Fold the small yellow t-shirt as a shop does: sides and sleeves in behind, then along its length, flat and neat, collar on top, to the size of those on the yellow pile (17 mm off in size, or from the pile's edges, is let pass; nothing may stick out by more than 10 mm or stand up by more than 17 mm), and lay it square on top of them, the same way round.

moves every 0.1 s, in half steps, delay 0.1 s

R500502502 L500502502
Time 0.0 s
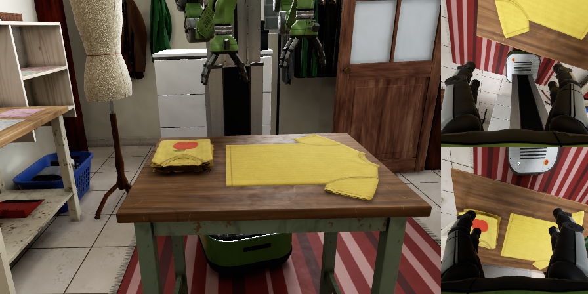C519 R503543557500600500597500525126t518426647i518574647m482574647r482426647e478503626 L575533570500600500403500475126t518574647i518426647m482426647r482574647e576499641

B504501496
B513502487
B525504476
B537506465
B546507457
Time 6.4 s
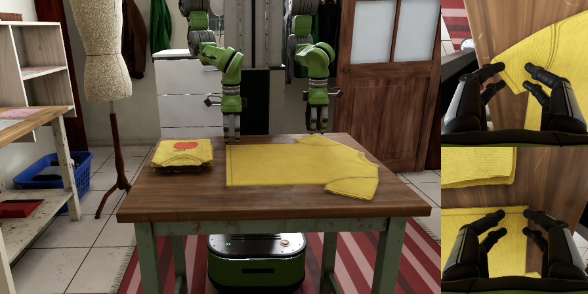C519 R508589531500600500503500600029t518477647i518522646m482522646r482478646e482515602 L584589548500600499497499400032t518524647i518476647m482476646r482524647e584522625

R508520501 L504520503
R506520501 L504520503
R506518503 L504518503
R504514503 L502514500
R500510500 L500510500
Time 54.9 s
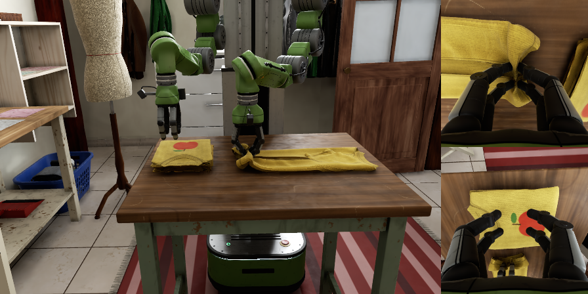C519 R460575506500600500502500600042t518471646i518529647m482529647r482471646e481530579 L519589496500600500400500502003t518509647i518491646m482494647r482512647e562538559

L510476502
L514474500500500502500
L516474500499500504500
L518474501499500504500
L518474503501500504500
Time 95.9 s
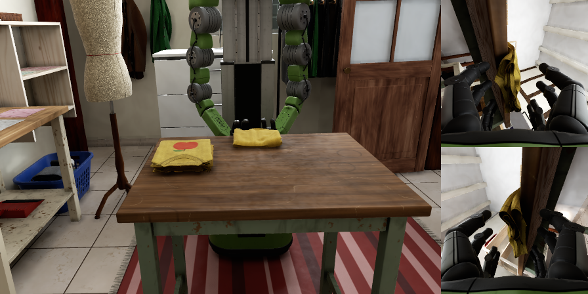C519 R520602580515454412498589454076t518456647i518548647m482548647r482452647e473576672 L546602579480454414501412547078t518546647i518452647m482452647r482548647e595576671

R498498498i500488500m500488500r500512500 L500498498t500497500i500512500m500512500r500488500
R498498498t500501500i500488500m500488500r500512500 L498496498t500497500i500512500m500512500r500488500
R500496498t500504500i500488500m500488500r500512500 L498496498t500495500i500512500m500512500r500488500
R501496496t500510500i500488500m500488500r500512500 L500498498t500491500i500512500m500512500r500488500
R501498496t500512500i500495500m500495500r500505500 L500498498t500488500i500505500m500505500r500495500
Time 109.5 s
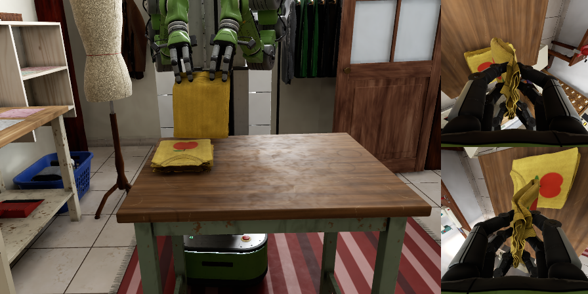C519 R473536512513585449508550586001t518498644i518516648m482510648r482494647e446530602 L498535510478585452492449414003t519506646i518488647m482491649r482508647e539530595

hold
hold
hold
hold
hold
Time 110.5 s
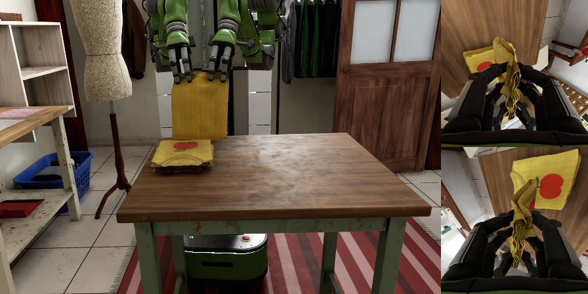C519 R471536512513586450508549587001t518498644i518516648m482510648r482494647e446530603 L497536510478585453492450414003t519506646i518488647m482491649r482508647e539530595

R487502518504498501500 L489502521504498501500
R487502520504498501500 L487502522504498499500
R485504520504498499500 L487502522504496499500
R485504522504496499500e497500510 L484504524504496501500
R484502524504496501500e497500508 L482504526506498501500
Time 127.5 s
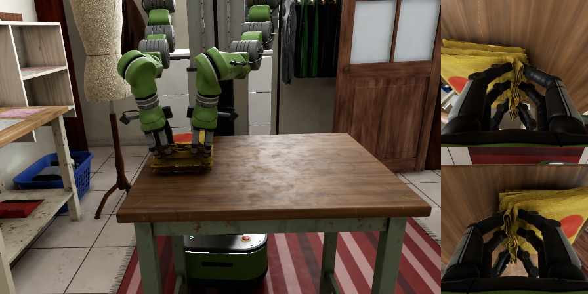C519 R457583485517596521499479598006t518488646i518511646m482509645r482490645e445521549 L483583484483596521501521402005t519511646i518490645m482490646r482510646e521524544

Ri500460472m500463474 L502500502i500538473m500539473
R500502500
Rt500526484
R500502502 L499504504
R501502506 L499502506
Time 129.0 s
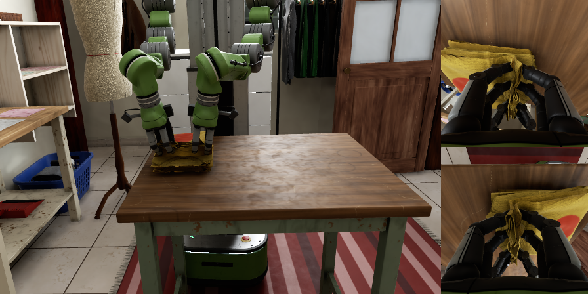C519 R458583488517596521499479598002t518492645i518510645m482508645r482491645e445523553 L483583488483596520501521402002t519509645i518491645m482491645r482509645e522526548

R500504510 L500502510
R500504510 L500504510
hold
hold
L500502502
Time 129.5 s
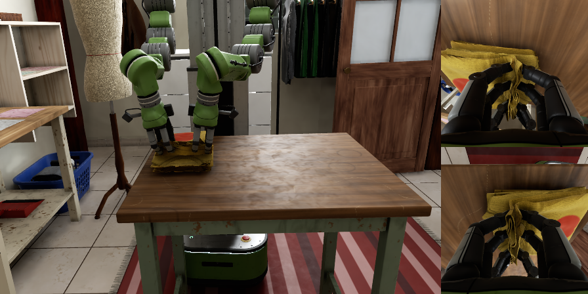C519 R458583490517596521499479598002t518492645i518510645m482508645r482491645e445524554 L484583489483596520501521402002t519509645i518491645m482491645r482509645e522527549

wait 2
R501496504 L499496506
R501490506498500500500 L500488510
R501486506 L500484512498500500500
R501482508 L500482510
R500480510498500500500 L500482510498502502500
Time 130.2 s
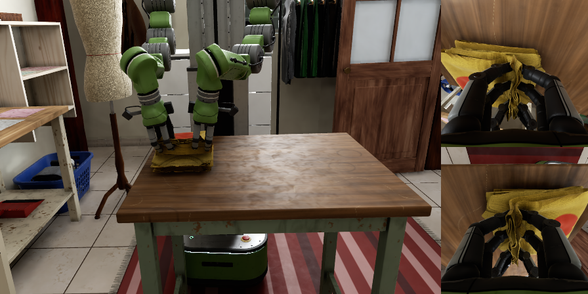C519 R458581491517596520499480598002t518492645i518510645m482508645r482491645e445523556 L483580491483597520501520402002t519509645i518491645m482491645r482509645e523527551

R500480512496502501500 L500480510
R502478514 L500478512496500499500
R502476514496500499500 L500476514496500499500
R502476516496500499500 L502476516496500499500
R499476518496500499500 L501474518496502499500
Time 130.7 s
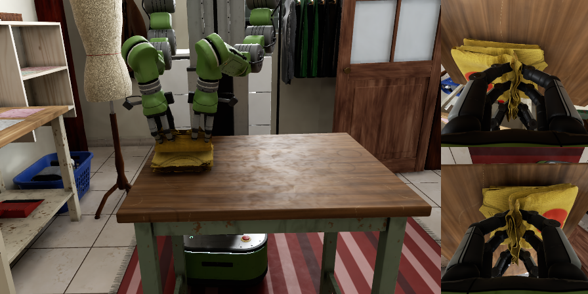C519 R458575494517597517500483599002t518492645i518510645m482508644r482491645e445523560 L483575494482597517501517402002t519509645i518491645m482491645r482509645e523527554

R501474520494500499500 L501474520496502499500
R501472522494500501500 L501472520494500499500
R502472525494500501500 L500472524492500501500
R502470527490500500500 L500472528490502500500
R501472531490500498500 L502470529490502500500
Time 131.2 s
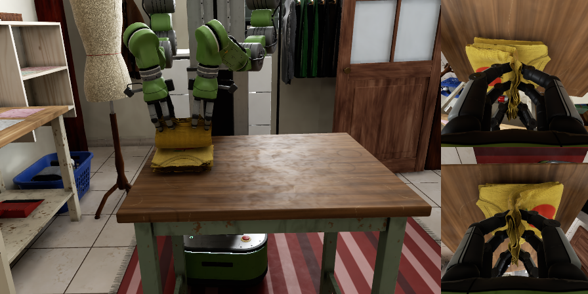C519 R458566499517598510500490599002t518492645i518510645m482508644r482491645e445523570 L484566499482598510500511401002t519509645i518491645m482491645r482509645e525527562

R501470533490502498500 L501470531488500500500
R501470533488502500500 L499470532488500500500t499473483
R501472533488500500500 L499470532488500498500
R501472533488500500500 L501472533488502498500
R501472533488500500500i500461473 L501472533488502500500
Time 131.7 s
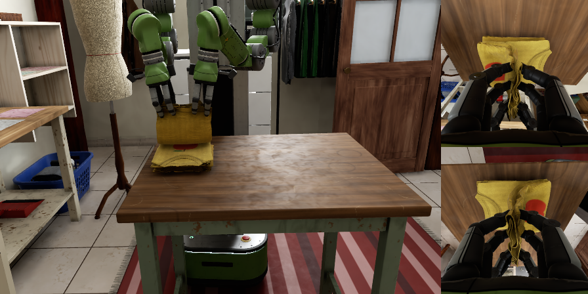C519 R458558507517598499501500600002t518492645i518510645m482508644r482491645e445523580 L484558506483598500500500400002t519509645i518491645m482491645r482509645e527527570

R501472535486500500500 L501472535486500500500i500538474
R501472535486500500500 L501472535486500500500
R503474537486502500500 L501472535486502500500
R503474537486502500500 L501474536486502500500
R501474536486500500500e499500522 L501476536486502500500e516486541
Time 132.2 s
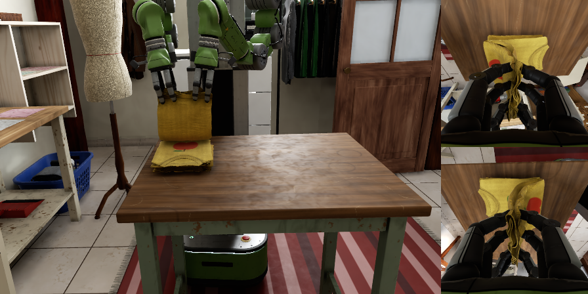C519 R459550515517597486502514599002t518492645i518510645m482508644r482491645e445525593 L484550515482597487499486401002t519509645i518491645m482491645r482509645e530528581

R501474536486500500500e499506536 L501474535486500500500
R503476537486500500500e498502540 L501474536488500500500
R502476539488500500500e498496542 L500474538488502500500
R502474539490500500500 L500474538488502500500
R500474538490500500500 L500474538490500498500
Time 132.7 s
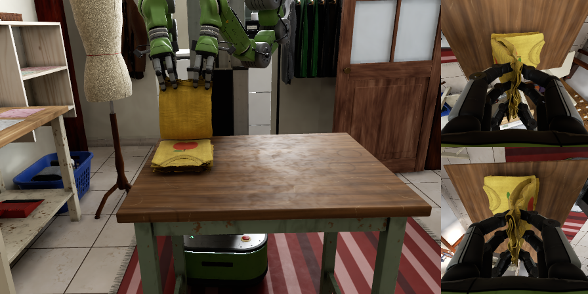C519 R459541526517594472502528596002t518492645i518510645m482508644r482491645e444528607 L484541525482594473498472404002t519509645i518492645m482491645r482509645e536528592

R501476536490500500500 L501476536490500498500
R501482535492500501500 L501482535492500501500
R501490533494500501500 L501490533494502501500
R501498531494500499500 L502496529494500499500
R500500526494500499500 L500500526494500499500
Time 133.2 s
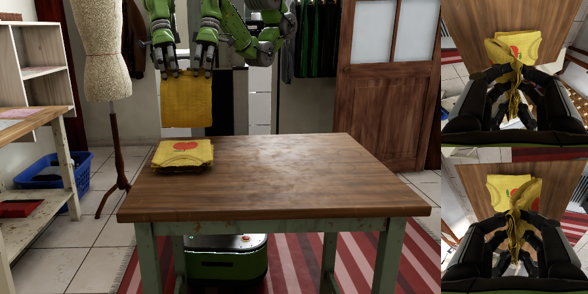C519 R459535534516592464502536593002t518492645i518510645m482508644r482491645e443529615 L485535534481592466498465406002t519509645i518492645m482491645r482509645e539527597

R501502522496500499500 L500502524496500499500
R501502520498500500500 L501502520496500499500
R501502518496500501500 L501502518
R502502516 L500502516498502500500
R500504514498500500500 L500504512498500500500
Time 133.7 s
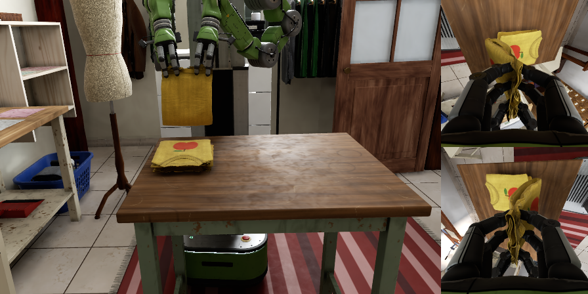C519 R459535540516590460502540592002t518492645i518510645m482508644r482491645e442531622 L485535539482591462498461408002t519509645i518492645m482491645r482509645e542528601

R501504508 L501502508498500500500
hold
hold
hold
hold
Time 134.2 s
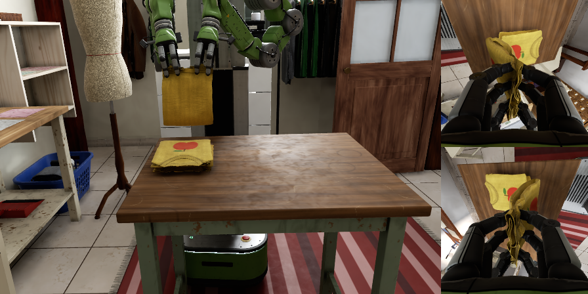C519 R459535542516590460502541591002t518492645i518510645m482508644r482491645e442532623 L485535541482590461498460409002t519509645i518492644m482491645r482509645e544529601

R500502502
hold
hold
hold
hold
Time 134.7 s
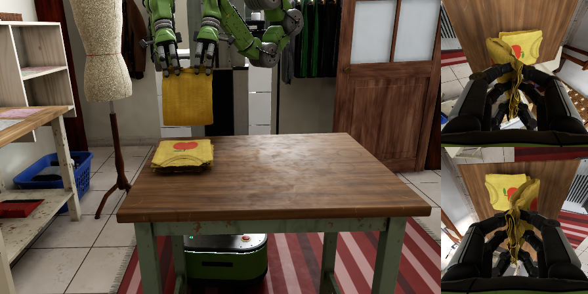C519 R459535542516590460502541591002t518492645i518510645m482508644r482491645e442532623 L485535541482590461498460409002t519509645i518492644m482491645r482509645e544529601

hold
hold
hold
hold
hold
hold
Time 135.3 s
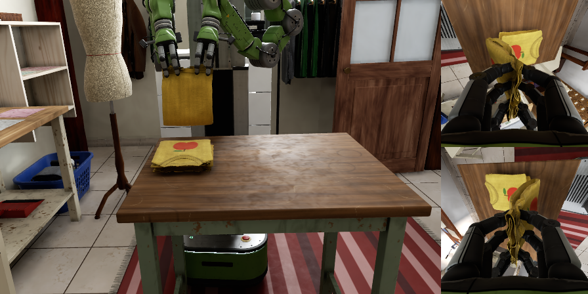C519 R459535542516590460502541591002t518492645i518510645m482508644r482491645e442532623 L485535541482590461498460409002t519509645i518492644m482491645r482509645e544529601

hold
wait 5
R500508500 L500508500
R500512500 L500514500
R500514498 L500514498
R498516498 L499514496
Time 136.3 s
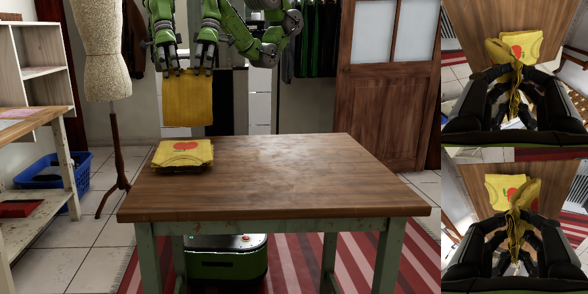C519 R459536542516590460502541591002t518492645i518510645m482508644r482491645e442533623 L485536541482590461498460409002t519509645i518492644m482491645r482509645e544529602

R499518496 L499516496
R499516496 L501518496
R501516496 L501516494
R499518494 L499516494
R499518494 L499518494
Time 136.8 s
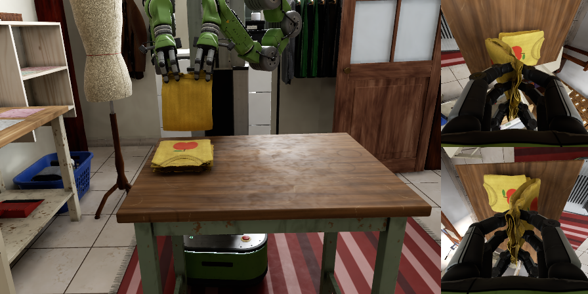C519 R459540540516590460502541591002t518492645i518510645m482508644r482491645e442535623 L485540540482590461498460409002t519509645i518492644m482491645r482509645e543532601

R499518492 L499518492
R500516490 L500516490
R500516490502500500500 L500518490502500500500
R500516486504500501500 L500516486504500501500
R498516484506500501500 L501516482506500501500
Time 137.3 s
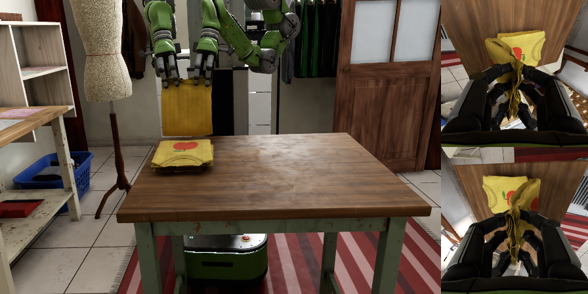C519 R459544538516590460502540592002t518492645i518510645m482508644r482491645e443537622 L484544537482590461498460408002t519509645i518492645m482491645r482509645e543534601

R499514480506500499500 L499514480506500501500
R499516478508500499500 L499514480508500499500
R499516478508500499500 L499514478508500499500
R500514476508500501500 L502516474508500501500
R500514472510500502500 L500516472510500502500
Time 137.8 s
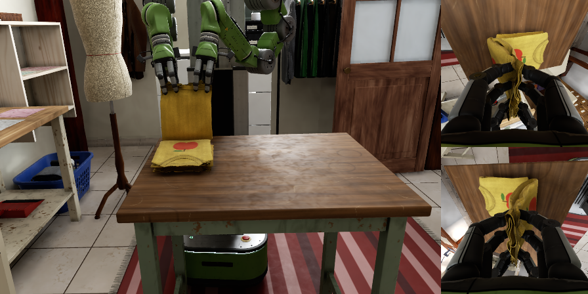C519 R458548532517593467502533594002t518492645i518510645m482508644r482491645e443536614 L484547531482593468498467406002t519509645i518492645m482491645r482509645e539534597

R501514468510500500500 L501514468512500500500
R499514464510500500500 L501514464512500500500
R501514464512500500500 L501514464512500500500
R502516462514500500500 L499516464512500500500
R499518464514498500500 L499518464514500500500
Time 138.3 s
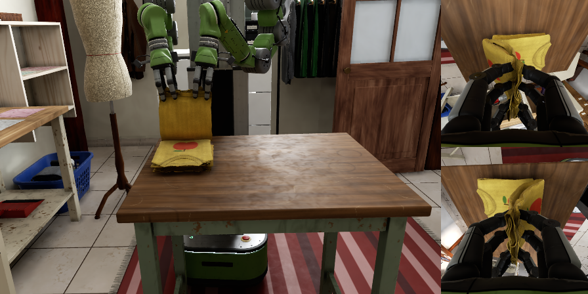C519 R458551523517596478502522597002t518492645i518510645m482508644r482491645e444533602 L484551522482596479498478402002t519509645i518492645m482491645r482509645e534532589

R499520465514498500500 L499520465514498500500
R501522466514500500500 L501520466514498500500
R501524464514500500500 L501524466516500500500
R499526464514500500500 L501528466516500502500r500462474
R499528465516500500500 L501528466516500500500
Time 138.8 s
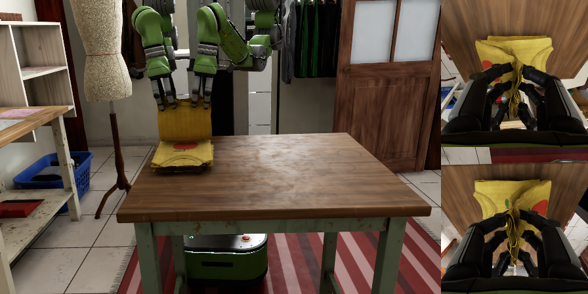C519 R458557513517598493501507600002t518492645i518510645m482508644r482491645e445528588 L483556512483598493499493400002t519509645i518491645m482491645r482509645e529529577

R501530468516500500500 L501528470516500500500
R501528470514500500500 L500528472516498500500
R500528474514500500500 L500530472516500500500
R500528474516500500500 L500528474516500500500
R502528474516500500500 L500528474516500500500
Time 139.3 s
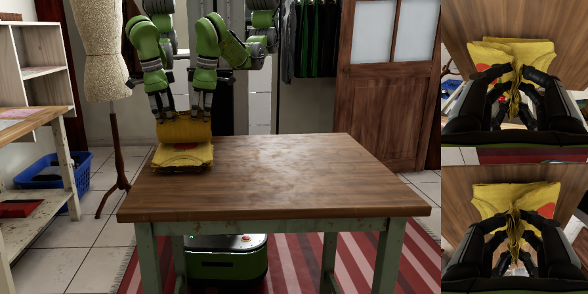C519 R457564504517598509501491600002t518492645i518510645m482508644r482491645e445524573 L483564504483598509499509400002t519509645i518491645m482491645r482509645e525526565

R502528476516500500500 L500528476516500500500
R499528478516500500500 L499528478514500500500
R499524480514500500500 L501526480514500502500i500538473
R500524484512500500500 L501526482512500502500
R500524486510500500500 L500524486512498500500
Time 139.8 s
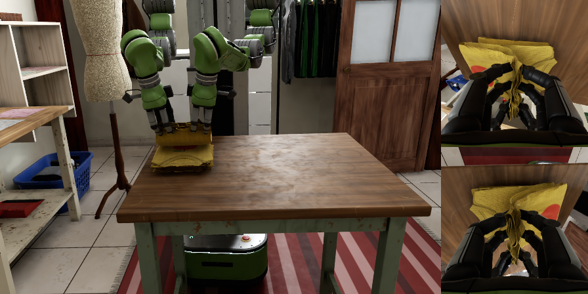C519 R457571497517595525500475597002t518492644i518510645m482508645r482491645e445520559 L483571497483595525499525403002t519509645i518491645m482491645r482509645e523523553

R500522488510502500500 L500522488510498500500
R500520490508502501500 L500520488508500499500
R500518490508500501500 L500518490508500501500
R501516492508500499500 L501516492508500501500
R501516492506500499500e501456468 L501516494508500501500e498492484
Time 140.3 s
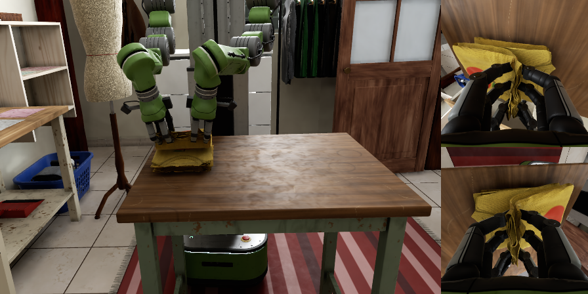C519 R457577494517592534501465594002t518492644i518510645m482508645r482491644e445518550 L483577494483592534500535406002t518509645i518491645m482491645r482509645e521520545

R501516494506500501500e501462470 L501514494506500501500e496488475
R501512496506500501500e502484474 L501514496506500501500e495480477
R500512498504500501500e500494486 L502514498506500499500e495484479
R500508498502500500500e501490482 L500508498e496488487
R500506500502500500500 L500506500502500500500
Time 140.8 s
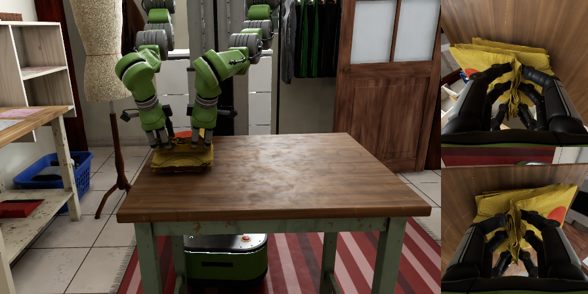C519 R457581492517590540501459591002t518492644i518510645m482508645r482492644e445513544 L483581492483590541499541409002t518508645i518491645m482491645r482509645e520518539

hold
hold
Lt500474484
hold
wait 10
R502502498492500499500t500521488i500465478m500468479r500532480 L500500498490498500500t500478487i500534478m500533479r500468479
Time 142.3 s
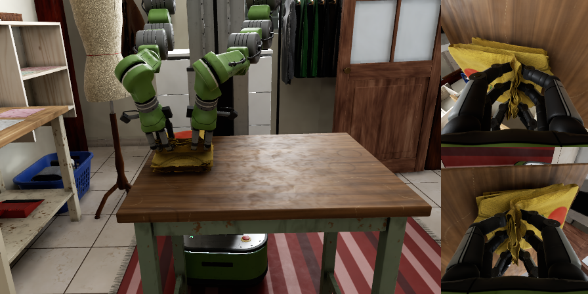C519 R457581492517590541501458591002t518492644i518510645m482508645r482492644e445513543 L483581492483589542499542409002t519508645i518491645m482491645r482509645e520517538

R503502494480498499500t500501497i500488493m500491494r500509494 L501500494480498499500t500498497i500511493m500510494r500490494
R501498496472498500500t500477502i500518501m500520502r500480502 L501500496474500498500t500522502i500481501m500480502r500520502
R500496498470500499500t500469502i500530501m500531502r500469502 L500498500470500499500t500531502i500469502m500469502r500531502
R502496498474500500500t500469502i500535502m500536502r500465502 L502496500474500500500t500532501i500464502m500465501r500535501
R500498498478500501500t500485500i500520500m500520500r500480500 L500498498478500501500t500515500i500480500m500480500r500520500
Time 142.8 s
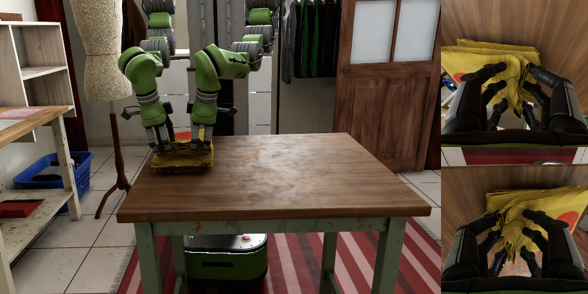C519 R457581490517596522500478598044t518468647i518528647m482528647r482472647e445521553 L483581490483596522500522402045t519532647i518472647m482471647r482528647e521525547

R501500496480500499500t500496500i500507500m500507500r500493500 L501500496480500501500t500503500i500493500m500494500r500507500
R501500496480500499500t500502500 L501500496480500499500
R501500496484500500500t500504500i500493500m500493500r500507500 L501498496484500500500i500501500r500499500
R501500496488500500500t500510499i500484498m500484498r500516498 L501498496488500500500m500501500r500499500
R501500496492500501500t501500500i500501500m500500499r500499500 L501500496492500501500r500499500
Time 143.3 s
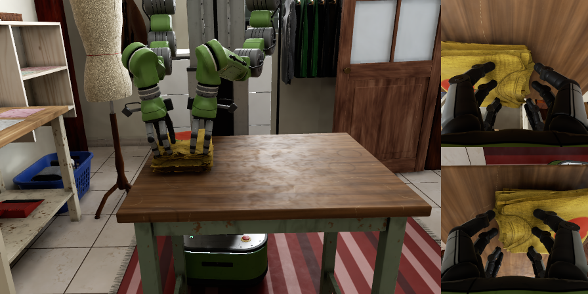C519 R457580488517598504500496600061t518461647i518538647m482538647r482462646e445528562 L483580488482598505500505400065t519540647i518459647m482460647r482541647e523531555

R501500496492500499500t500497500i500505500m500505500r500495500 L501502496492500499500
R501500494490500498500 L501502496490500498500
R501500496492500501500 L501500496490500500500
R500500498494500501500 L501498496492500501500
R503500496494500499500 L501500496
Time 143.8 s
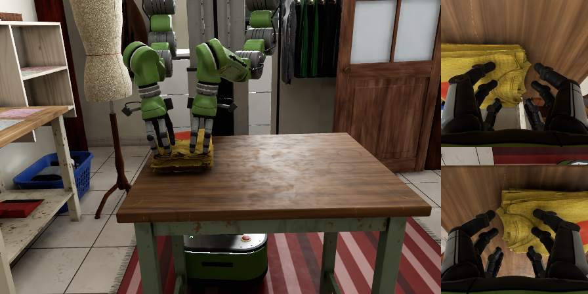C519 R457580486517598496500504600063t518460646i518540646m482540646r482460646e445530565 L483580486483598496500496400065t519540647i518460646m482460647r482540647e524533559

R501500494494500499500 L501500496496500499500
R501500494494500499500 L501500494494500499500
R501500496 L501500494
R501500496496500501500 L501500496496500501500
L500500498
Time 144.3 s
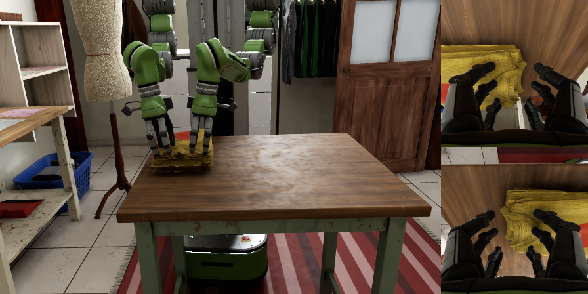C519 R457579484517598492500508600064t518460646i518540646m482540646r482460646e445531566 L483579484483598492500492400065t519540647i518460646m482460647r482540647e524534559

R502500500 L500502500
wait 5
R500500502
hold
hold
hold
hold
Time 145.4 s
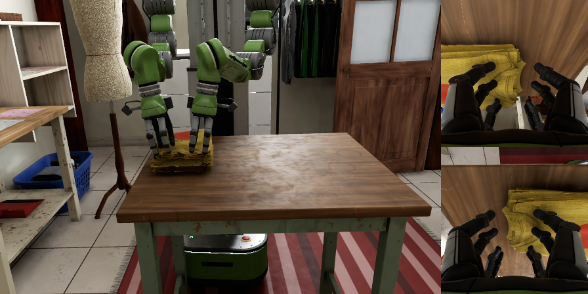C519 R457579484517598492500509600064t518460646i518540646m482540646r482460646e445531566 L483579484482598492500491400065t519540647i518460646m482460647r482540647e524534559

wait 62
R502504500 L500504502
R502508500 L500506500
R500508500 L502506498
R500508500 L502506498
R500506498 L500506498
L500504498
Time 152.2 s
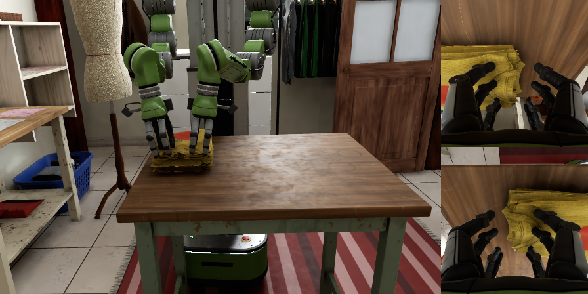C519 R457581484517598492500508600064t518460646i518540646m482540646r482460646e445532565 L483580483482598492500491400065t519540647i518460646m482460647r482540647e524534559

R501500496 L503502496
R501502496 L503500494
R501502496 L501500494
R501502496 L501500494
R501500496 L501502494
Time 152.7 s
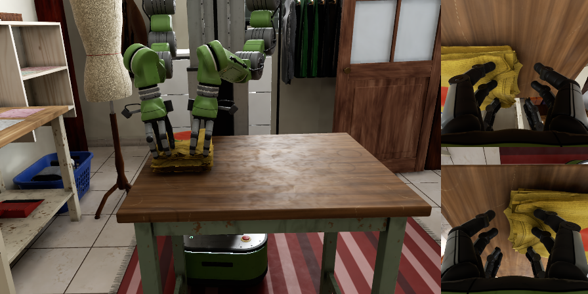C519 R457581482517598492500508600064t518460646i518540646m482540646r482460646e445531564 L483580482482598492500491400065t519540647i518460646m482460647r482540647e524533557

R503500496i500499500 L501502494
R503502496i500499501 L501502494
R501502496 L503500496
L502500498
R500500498 L500502498
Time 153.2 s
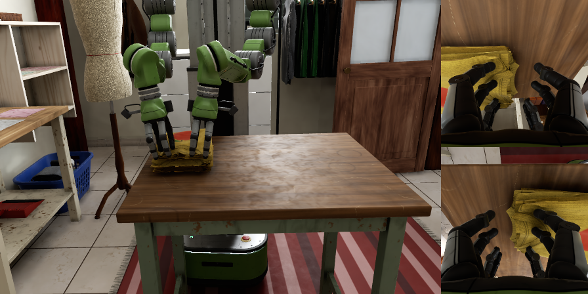C519 R457581481517598492500508600064t518460646i518540647m482540646r482460646e445531563 L483581480482598492500491400065t519540647i518460646m482460647r482540647e524533556

Ri500500499 L500502500
hold
Ri500499499
hold
Ri500499500
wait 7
Ri500498500
Ri500498501
hold
R502504502 L502502500
L502506500
R500506502 L500506502
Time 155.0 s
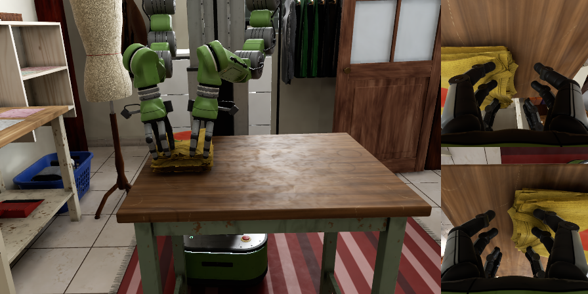C519 R457581480517598492500509600064t518460646i518540647m482540646r482460646e445531562 L484581479482598492500491400065t519540647i518460646m482460647r482540647e524532555

L500506502
R500504500
L502502498
R502502498
R500502498i500500499 L501502496
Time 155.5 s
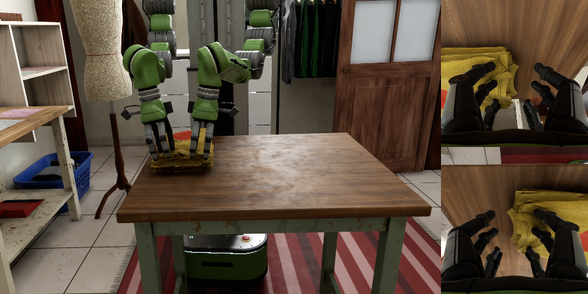C519 R457581480517598492500508600064t518460646i518540647m482540646r482460646e445531562 L484581479482598492500491400065t519540647i518460646m482460647r482540647e524533555

R500504498 L501502496
R501504496 L501502496
R501502496 L503502496
Ri500498500 L503502496
R500502498i500497500
